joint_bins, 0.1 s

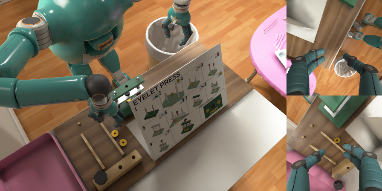R joints 131 73 -88 109 108 -86 16, 492 -184 141, -1 0 -100, 70 72 -1, 47, tips 0 -32 146, 12 31 147, -12 31 147. L joints 142 92 -84 129 -61 94 -90, 374 232 214, 0 0 -100, -93 -37 0, 46, tips 0 32 145, 12 -31 146, -12 -31 146. Torso joints 345. Base. Camera 834 -287 900, -40 31 -86, 60 80 1

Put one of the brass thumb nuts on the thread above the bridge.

121 119 125 115 123 134 146 94 128 128 128 128 128 128 128 128 128 128 128 128 128 128 128 128 93 128 128 128 128 128 128 128 128 128 128 128 128 128
